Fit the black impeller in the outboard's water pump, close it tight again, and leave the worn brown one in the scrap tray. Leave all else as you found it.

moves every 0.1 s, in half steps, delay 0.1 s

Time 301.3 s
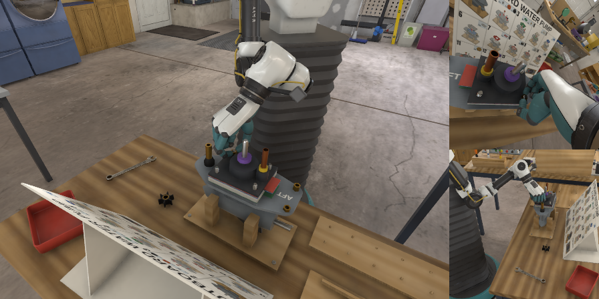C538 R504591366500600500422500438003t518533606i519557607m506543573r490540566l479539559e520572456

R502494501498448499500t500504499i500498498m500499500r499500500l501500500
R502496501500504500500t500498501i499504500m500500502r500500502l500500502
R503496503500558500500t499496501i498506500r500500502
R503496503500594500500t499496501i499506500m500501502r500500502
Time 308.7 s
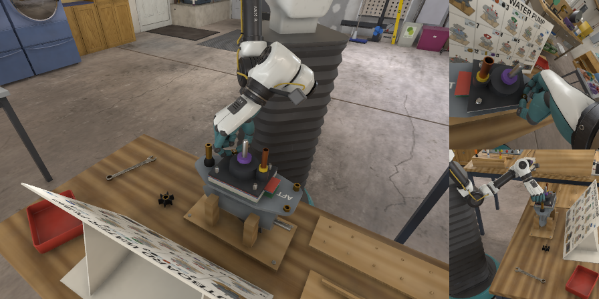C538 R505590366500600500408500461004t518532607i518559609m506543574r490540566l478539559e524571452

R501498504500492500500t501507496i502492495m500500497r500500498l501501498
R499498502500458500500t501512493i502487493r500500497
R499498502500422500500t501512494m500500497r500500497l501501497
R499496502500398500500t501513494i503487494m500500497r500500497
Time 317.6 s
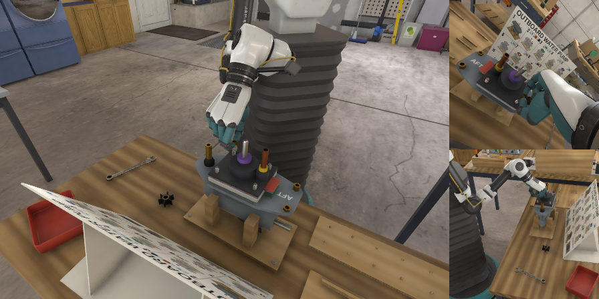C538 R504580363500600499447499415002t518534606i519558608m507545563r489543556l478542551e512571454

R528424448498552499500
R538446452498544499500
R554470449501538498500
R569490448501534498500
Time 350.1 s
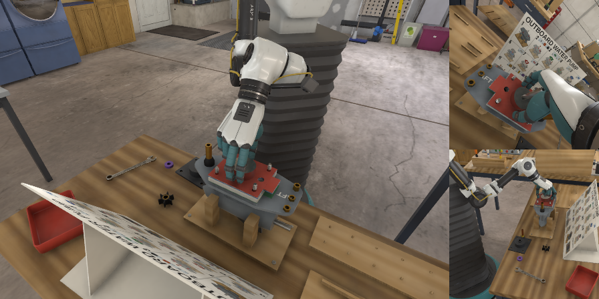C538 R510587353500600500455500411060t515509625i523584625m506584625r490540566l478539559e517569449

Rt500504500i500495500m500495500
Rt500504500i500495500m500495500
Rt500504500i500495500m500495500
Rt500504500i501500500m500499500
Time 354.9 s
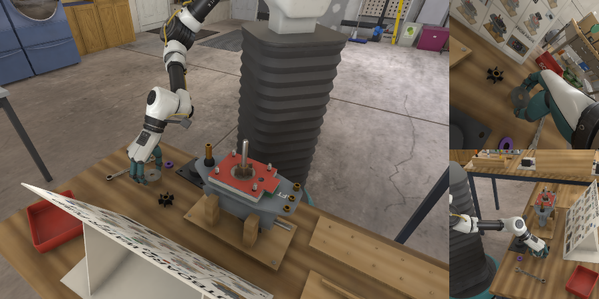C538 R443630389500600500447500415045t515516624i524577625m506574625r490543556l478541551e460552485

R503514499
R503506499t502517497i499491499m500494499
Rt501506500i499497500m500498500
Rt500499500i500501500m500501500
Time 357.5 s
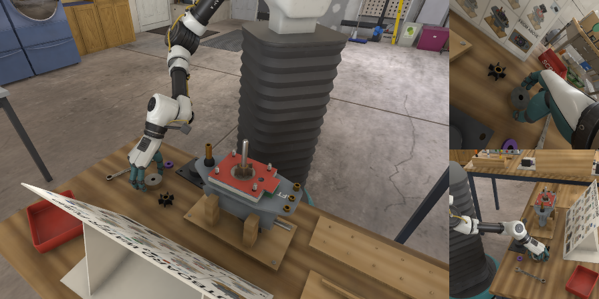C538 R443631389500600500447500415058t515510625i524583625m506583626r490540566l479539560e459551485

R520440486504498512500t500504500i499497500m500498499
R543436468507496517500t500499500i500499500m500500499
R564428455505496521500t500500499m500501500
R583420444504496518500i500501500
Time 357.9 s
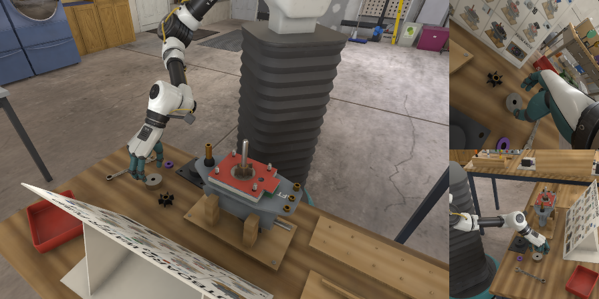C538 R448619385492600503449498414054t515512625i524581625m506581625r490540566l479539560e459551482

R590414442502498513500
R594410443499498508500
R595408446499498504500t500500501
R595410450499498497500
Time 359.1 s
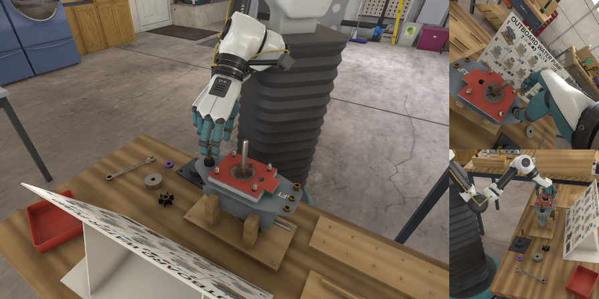C538 R501573356496600500460499408054t515512625i524581625m506582625r490540566l479539560e509567444

R555452477500490494500
R529472489
R511486498501496498500
hold
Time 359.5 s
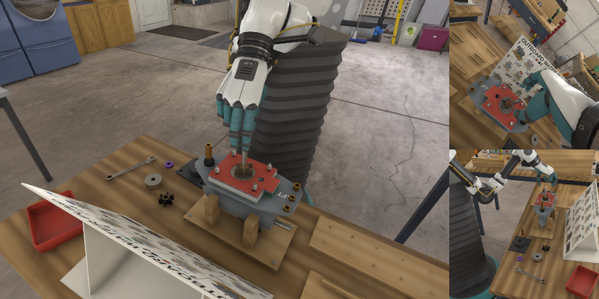C538 R511565351500600500465500406054t515512625i524581625m506582625r490540566l479539560e516564438

hold
hold
R503496503
hold
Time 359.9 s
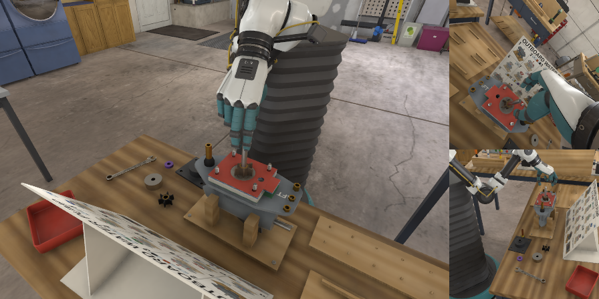C538 R511565352500600500466500406054t515512625i524581625m506582625r490540566l479539560e515564438

R502496505
R502496505
hold
hold
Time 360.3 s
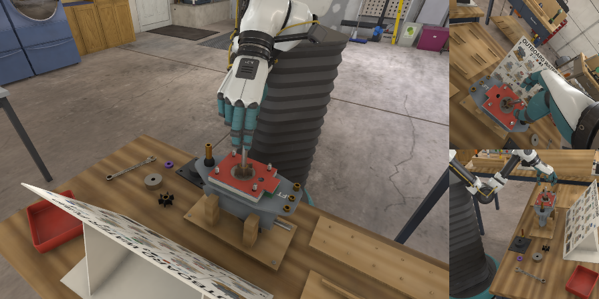C538 R511565352500600500466500406054t515512625i524581625m506582625r490540566l479539560e515564439

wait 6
R501516503
R501540503
R501564503
R501572503
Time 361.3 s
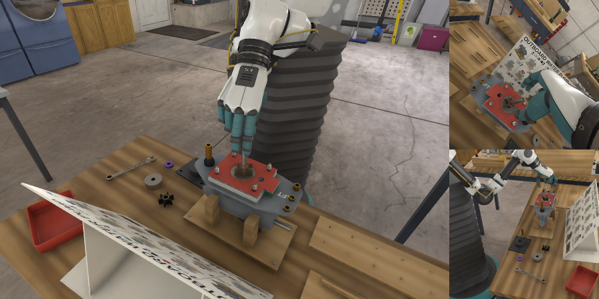C538 R511572352500600501466501406054t515512625i524581625m506582625r490540566l479539560e515566442

R501572503
R501564503497502501500
R501548503
R501534503
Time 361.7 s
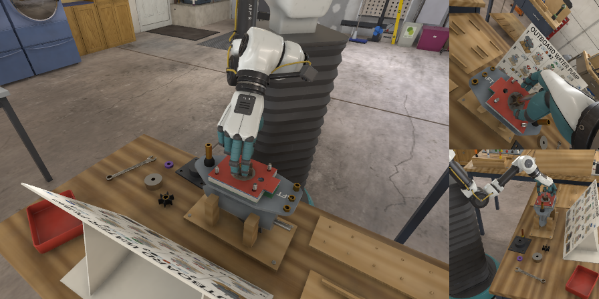C538 R511585352500600500466500406054t515512625i524581625m506582625r490540566l479539560e515569448

R501516503
Rt500506500i500494500m500494500
Rt500512500i500488500m500488500
Ri500488500m500488500
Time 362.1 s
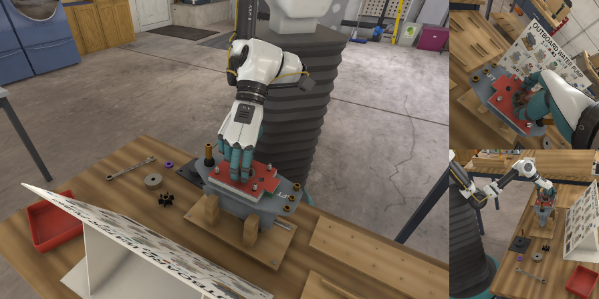C538 R511587352500600500465499406043t515518625i524575626m506576625r490540566l479539560e515570449

Rt500511500i500488500m500488500
Rt500505500i500498500m500496500
Rt501512497i499494498m500495498r500500499l500500499
Rt500505500i500495500m500496500r500499500l500501500
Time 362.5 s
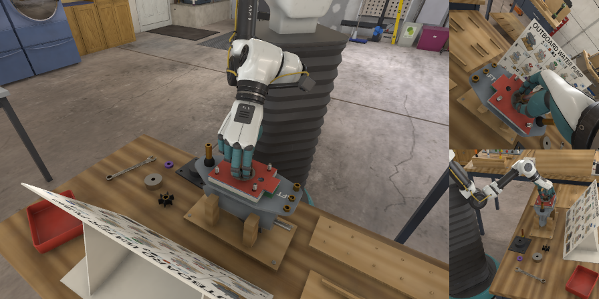C538 R511587352500600500465499406022t515529624i523566625m506565625r490540566l479539559e515570449

Rt501512497i499493499m500494499r500500499l500500499
Rt502526490i499488496m499488495r500500497l500501498
Rt504537481i498484493m499482491
Rt503531485i498488495m499484492r500500497l501500497
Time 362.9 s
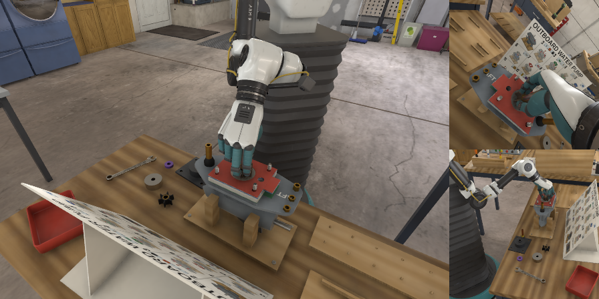C538 R511587352500600500466500406014t516533624i523559624m506564625r490540564l479540558e515570449

R500496500t502529487i498488496m499483493r500500497l501501498
Rt501527488i498489496m500484493l501501498
Rt501524490i498491497m500486494r500500497l500500498
Rt500520493i499493498m500489496l500500498
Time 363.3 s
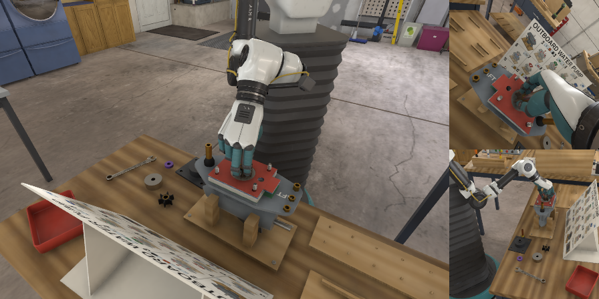C538 R511587352500600500465500406013t517533624i523559624m506563625r490540560l479540554e515570449

Rt499516494i499495498m500490496r500501497l500500498
R500488500t499513496i500497499m500492497l500501498
R500474500t498511496i499498499m500493497
R502456501r499501499l500501499
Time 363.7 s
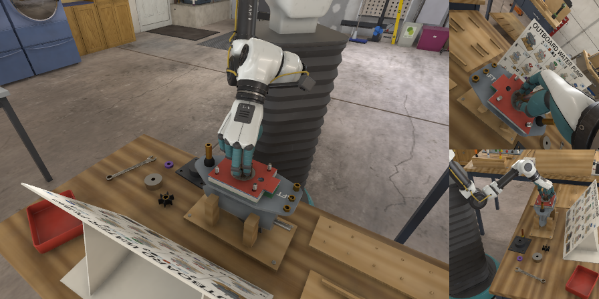C538 R511587352500600500465500406014t516532624i523559624m506563625r490541557l479541552e515570449

R502444501t499514496i499497499m500492497l500501499
R502432501t500519494i499495499m500490496r500501499
R499422502t500523492i499493498m500488495r500501499
R499416502
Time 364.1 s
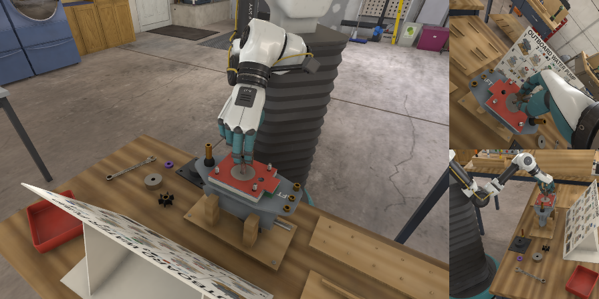C538 R511575352500600500465499406014t516532624i523559624m507563625r490542556l478542551e515567444

R500416500t500521493i499494498
R502432501t499519493i500496498m499489495
R502460501t499517494i500497499m499490496r500501500
Rt499515495m499491496
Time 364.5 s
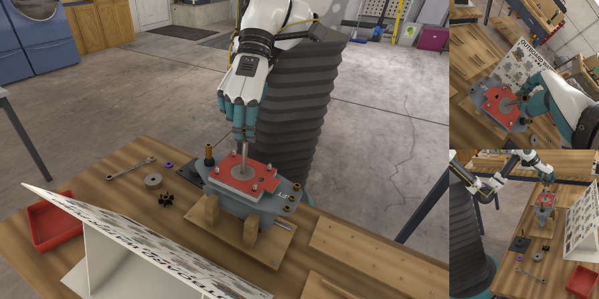C538 R511563352500600499465499406014t515533624i524559624m506564625r490543556l478542551e516564438

Rt500514495i499497499m499490496
hold
R499496504m500489496
R485494506500506500500t500516495i499496499m500488495
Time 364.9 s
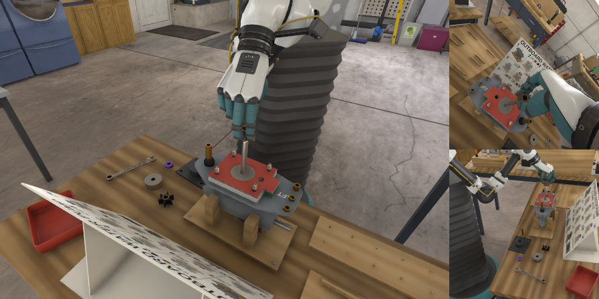C538 R511563352500600500465499406014t515533624i523560624m506564625r490543556l478542551e516564438

R469492510500514500500t501518494i499494499m500487495
R451490515500522500500i499494498
R441488518500526500500
R445488517500524500500t500516494i500496498
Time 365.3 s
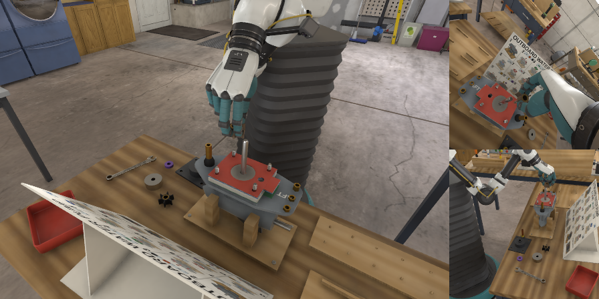C538 R502562354500600500455500411014t515533624i523559624m506564625r490543556l478542551e509563438

R459490513500520500500t500515495i500497499m499488495
R480494510
hold
Ri499496499m500488495
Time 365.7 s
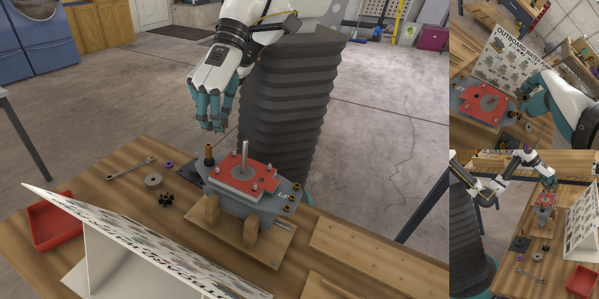C538 R497561356500600500447500415014t515533624i524559625m505564625r490543556l478542551e504563439

R502496501
hold
hold
hold
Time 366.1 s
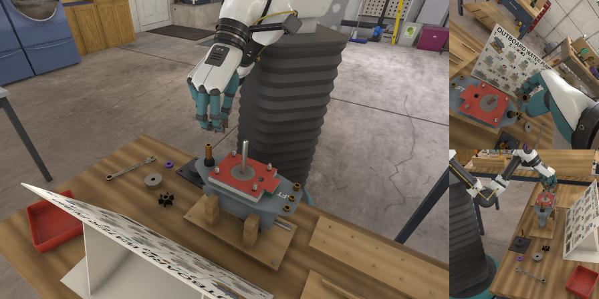C538 R497561356500600500447500415014t515533624i523559625m506564625r490543556l478542551e504563439

R499498502
hold
hold
Rt500514496i499497499
hold
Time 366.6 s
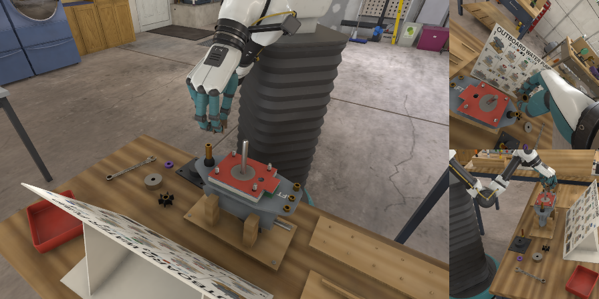C538 R496561355500600500447500415014t515533624i523559625m506564625r490543556l478542551e503563439

hold
B500498501
Rt500513496i500498499m500489495 B499491503
R502496501 B498482506
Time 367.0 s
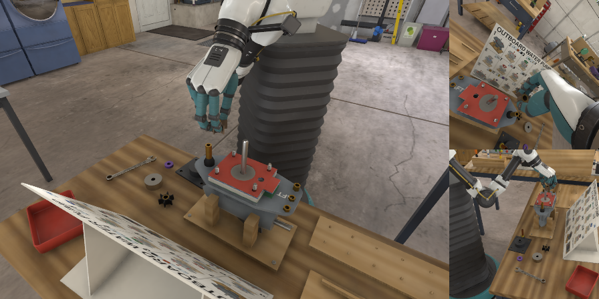C538 R496561355500600500447500415014t515532624i523559625m506564625r490543556l478542551e503563439

B496472509
B496464511
Rt501515495i500497499 B495458513
B495456514
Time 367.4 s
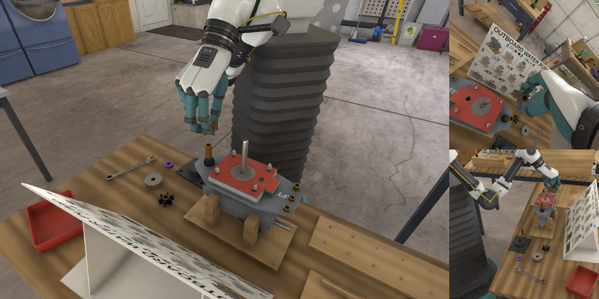C538 R490561353500600500449500414014t515532624i523559624m506564625r490543556l478542551e494563436

B495455514
B495457513
B495462512
B496468511
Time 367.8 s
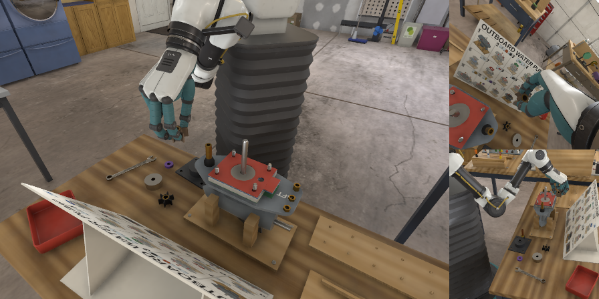C538 R475562347500600500453500412014t516532624i524559624m506564625r490543556l478542551e475563430

B497476508
B499486504
hold
hold
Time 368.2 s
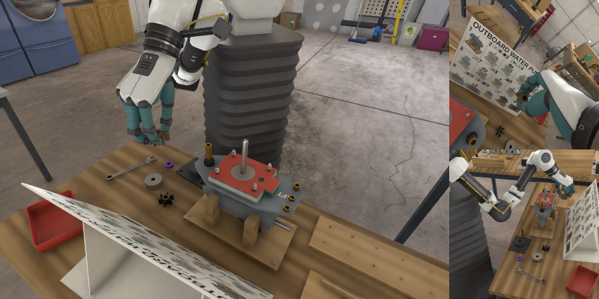C538 R469561344500600500455500411014t516532624i524559624m506564625r490543556l478542551e470563428

hold
hold
hold
hold
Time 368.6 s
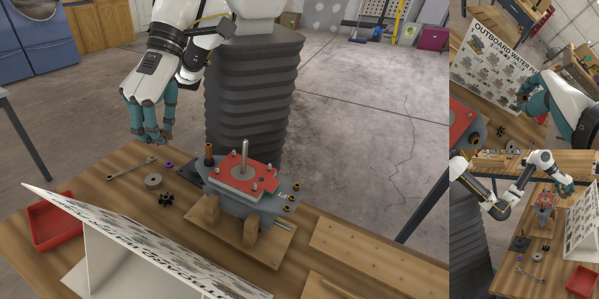C538 R471561344500600500455500411014t516532624i524559624m506564625r490543556l478542551e469563428

hold
Rt500514495m500488494
hold
hold
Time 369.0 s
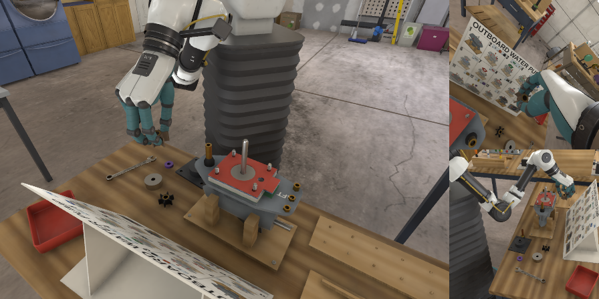C538 R469561344500600500454500411014t516532624i524559624m507563625r490543556l478542551e469563428

Rt500518494i499497499m499487494
Rt501521493i499496499m499486494
hold
hold
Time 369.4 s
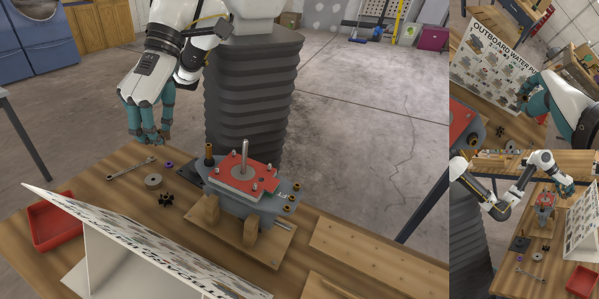C538 R470561344500600500454500411014t516532624i523559624m507563625r490543556l478542551e469563428

Rt500519493
Rt500518494i499497499m498487494
Rt500516494
R487506500500502500500t500516495
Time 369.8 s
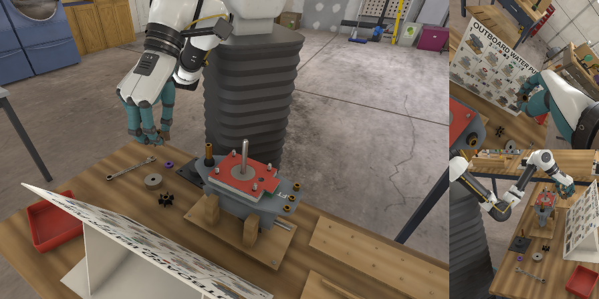C538 R470561344500600500454500411014t516532624i523559624m506563625r490543556l478542551e469563428

R463518496499504502500
R431536491499508502500t500517494
R406548491499512502500
R391558492499514502500
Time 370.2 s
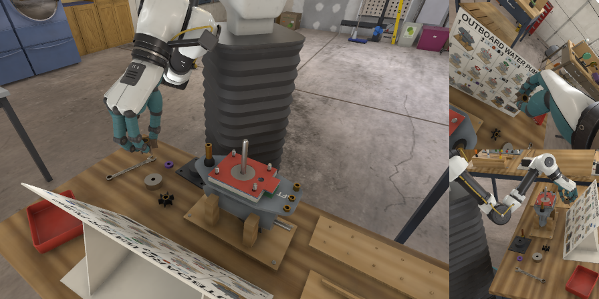C538 R459568343499600500450500413014t516532624i523559624m506563624r490543556l478542551e457561431

R385560496499514502500
R384558500501512503500
R383556502501510503500
R382558504503508503500
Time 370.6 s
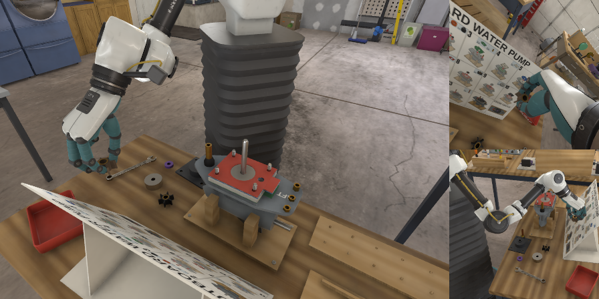C538 R436580342498600501444500417014t516532624i523559624m506563624r490543556l478542551e437555438

R386562505503506503500
R391572509
R399582512500502500500
R406590516499498497500
